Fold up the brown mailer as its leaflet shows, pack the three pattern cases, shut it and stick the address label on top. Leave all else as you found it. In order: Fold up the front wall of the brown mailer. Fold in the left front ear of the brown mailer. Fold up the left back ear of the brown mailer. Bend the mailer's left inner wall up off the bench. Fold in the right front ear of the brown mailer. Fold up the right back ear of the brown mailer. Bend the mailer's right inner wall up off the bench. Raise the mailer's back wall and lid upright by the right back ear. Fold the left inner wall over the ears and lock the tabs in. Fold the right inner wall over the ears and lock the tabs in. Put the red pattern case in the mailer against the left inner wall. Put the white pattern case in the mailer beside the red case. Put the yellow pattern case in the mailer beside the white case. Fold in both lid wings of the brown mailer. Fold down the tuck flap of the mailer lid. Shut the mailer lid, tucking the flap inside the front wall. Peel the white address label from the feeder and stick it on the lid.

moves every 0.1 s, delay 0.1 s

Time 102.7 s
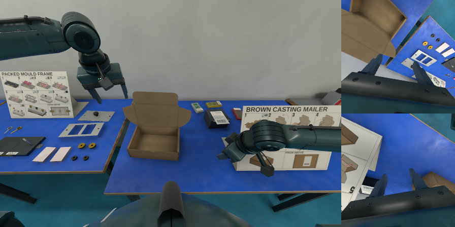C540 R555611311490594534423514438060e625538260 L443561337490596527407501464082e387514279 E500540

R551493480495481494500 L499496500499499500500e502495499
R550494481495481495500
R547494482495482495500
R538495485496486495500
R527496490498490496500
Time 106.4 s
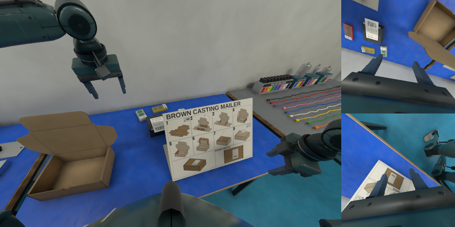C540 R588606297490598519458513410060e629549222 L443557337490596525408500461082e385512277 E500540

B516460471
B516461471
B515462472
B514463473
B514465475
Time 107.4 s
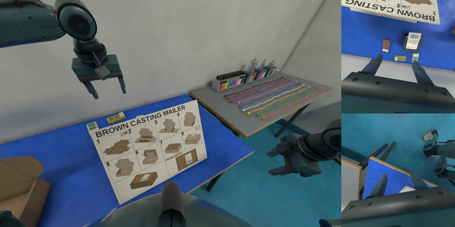C540 R588606297490598519458513410060e630549222 L443557337490596525408500461082e386512278 E500540

B508481485
B507484488
B505487491
B504491494
B502495496
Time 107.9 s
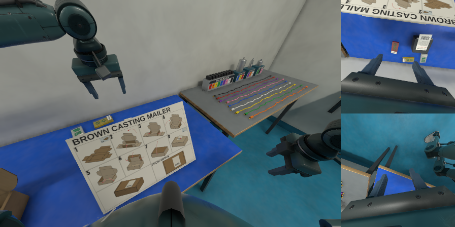C540 R588606297490598519458513410060e630549222 L443557337490596525408500461082e387512279 E500540

B501498498
hold
hold
hold
L498510506
L495521512
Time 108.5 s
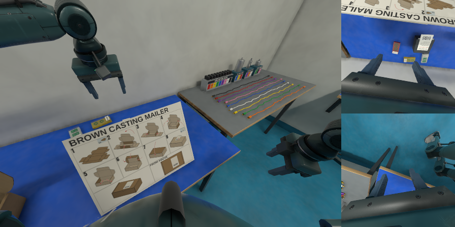C540 R588606297490598519458513410060e631549222 L443557337490596525408500461082e388512279 E500540

L492533519
L491540523
L490545526
L489546527500500500500e504518512
L489546527e506516512
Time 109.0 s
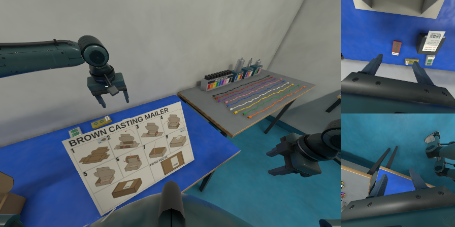C540 R588606297490598519458513410060e631549222 L438576348490596525408500461082e388520284 E500540

L490546526500500500500
L490546526
L489546527
L489547527500500500500
L489546527e515522515
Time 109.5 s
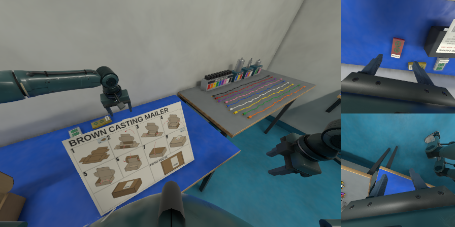C540 R588606297490598519458513410060e631549222 L433601362490597524408500461082e392530290 E500540

L490544526
L491540524
L493533518
L495522513
L498511507
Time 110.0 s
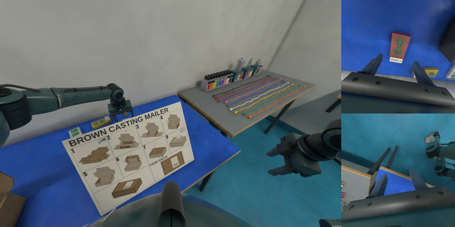C540 R588606297490598519458513410060e631549222 L428621374490597524408500461082e400543297 E500540

L500503503
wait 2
E502500
E517500
E546500
E581500
